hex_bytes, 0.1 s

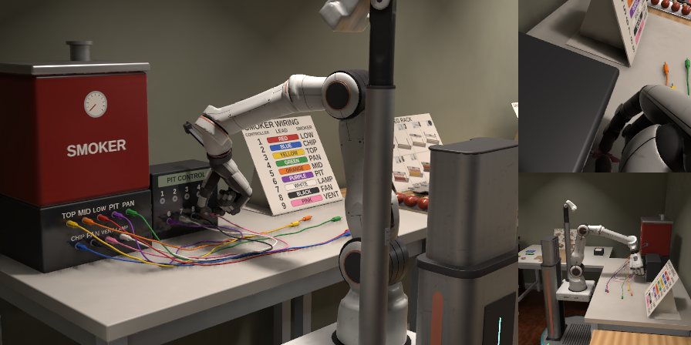R -131 480 1908, -41 91 6, 70 27 66, 0, tips 25 53 155, 28 79 157, 10 64 90, -14 61 80, -31 59 73. Base. Camera 522, 0 18 98, 100 0 0

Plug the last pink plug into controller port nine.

800800800800800800FFF80B81C7E78077E87E8800800800800800800800800800800800800
